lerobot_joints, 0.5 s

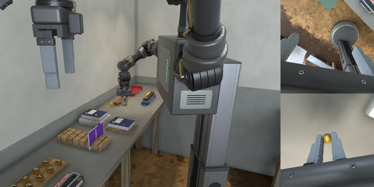R joints 55 89 -87 109 -60 -11 6, 295 -575 110, 0 -1 -100, 98 19 0, 17. L joints -14 143 25 99 -81 50 123, 426 443 573, 0 0 -100, 0 -100 0, 110. Torso joints 901. Base. Camera 307 857 668, -8 -95 -31, -100 8 2
{"right_j1.pos": 54.8, "right_j2.pos": 88.6, "right_j3.pos": -86.6, "right_j4.pos": 108.7, "right_j5.pos": -59.7, "right_j6.pos": -10.9, "right_j7.pos": 6.4, "right_grip.pos": 15, "left_j1.pos": -14.4, "left_j2.pos": 143.4, "left_j3.pos": 24.8, "left_j4.pos": 98.9, "left_j5.pos": -80.7, "left_j6.pos": 50.4, "left_j7.pos": 122.5, "left_grip.pos": 100, "t1.pos": 901.3, "forward.pos": 0.0, "left.pos": 0.0, "turn_left.pos": 0.0}

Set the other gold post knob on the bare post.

{"right_j1.pos": 60.2, "right_j2.pos": 76.9, "right_j3.pos": -90.4, "right_j4.pos": 126.9, "right_j5.pos": -69.6, "right_j6.pos": -22.9, "right_j7.pos": 17.5, "right_grip.pos": 0, "left_j1.pos": -14.3, "left_j2.pos": 143.5, "left_j3.pos": 24.7, "left_j4.pos": 98.6, "left_j5.pos": -80.9, "left_j6.pos": 50.6, "left_j7.pos": 122.2, "left_grip.pos": 100, "t1.pos": 899.6, "forward.pos": 0.0, "left.pos": 0.0, "turn_left.pos": 0.0}
